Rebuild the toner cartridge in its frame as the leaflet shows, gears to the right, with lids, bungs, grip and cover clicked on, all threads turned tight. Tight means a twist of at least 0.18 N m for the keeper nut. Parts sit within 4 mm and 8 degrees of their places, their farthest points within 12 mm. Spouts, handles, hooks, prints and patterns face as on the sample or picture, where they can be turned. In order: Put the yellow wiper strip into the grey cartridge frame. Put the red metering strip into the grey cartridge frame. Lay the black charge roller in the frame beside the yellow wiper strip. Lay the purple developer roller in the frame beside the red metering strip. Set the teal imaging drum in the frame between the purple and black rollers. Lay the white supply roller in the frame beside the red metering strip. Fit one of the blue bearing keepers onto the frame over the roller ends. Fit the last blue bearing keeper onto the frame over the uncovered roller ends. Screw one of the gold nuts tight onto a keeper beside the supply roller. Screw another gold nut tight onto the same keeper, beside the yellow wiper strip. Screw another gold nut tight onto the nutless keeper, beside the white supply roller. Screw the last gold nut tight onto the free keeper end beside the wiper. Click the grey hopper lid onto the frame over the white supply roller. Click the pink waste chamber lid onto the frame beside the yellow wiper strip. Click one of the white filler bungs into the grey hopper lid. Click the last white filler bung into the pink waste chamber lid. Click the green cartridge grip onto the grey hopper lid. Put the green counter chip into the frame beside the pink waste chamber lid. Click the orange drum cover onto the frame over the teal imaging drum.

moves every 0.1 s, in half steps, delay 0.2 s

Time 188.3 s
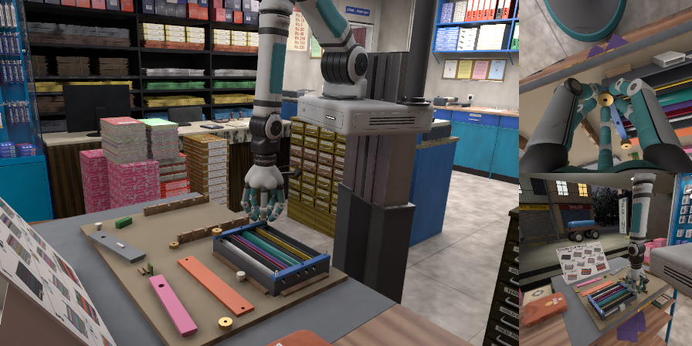C517 R504604498500600500449500414030t500477647i522493647m514519646r487519646l478493646e517441511

R502498504500396500500
R500498503500396500500
R502498501500394500500
R502498501500394500500
R500498503500396500500
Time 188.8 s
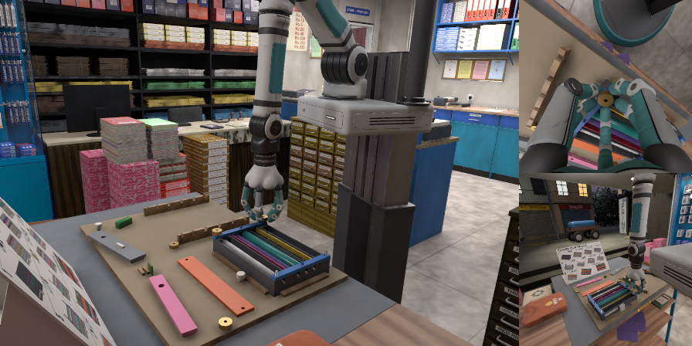C517 R504603498500600500543500410030t500477647i522493647m514519646r487519646l478493646e517441511

R500498503499396502500
R500500503499394502500
R503500503500394500500
R502498501500396500500
R500498503500396500500
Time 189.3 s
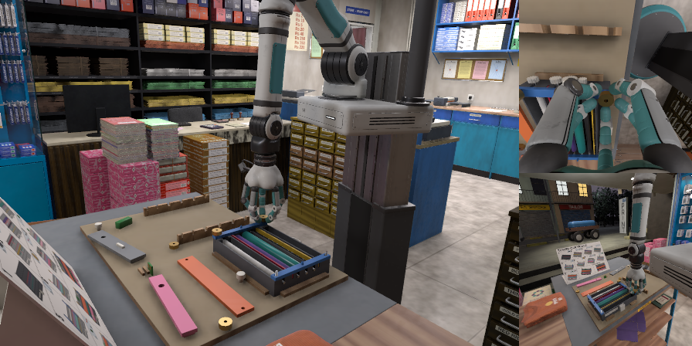C517 R504604498500600500599500485030t500477647i522493647m514519646r487519646l478493646e517441511

R500498503500408500500
R502498504500446500500
hold
hold
hold
